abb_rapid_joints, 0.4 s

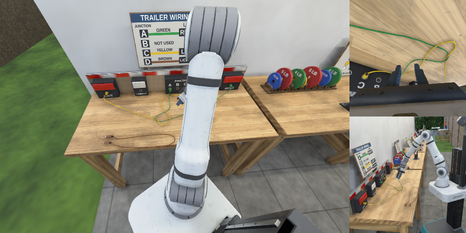R joints 47 20 122 52 32 -104, 459 -291 92, 48 10 -87, -22 97 -1, 33. Torso joints 477. Base. Head -37 49. Camera -14 103 656, 53 -39 -75, -60 -80 0
MoveAbsJ [46.8,20.4,122.5,51.9,31.8,-103.8], vmax, fine, tool0;
g_MoveTo 32.5;
Set_torso [477.4];
Set_base [0.0,0.0,0.0];
Set_head [-36.5,48.7];

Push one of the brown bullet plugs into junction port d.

MoveAbsJ [34.2,17.0,129.2,56.9,30.1,-108.6], vmax, fine, tool0;
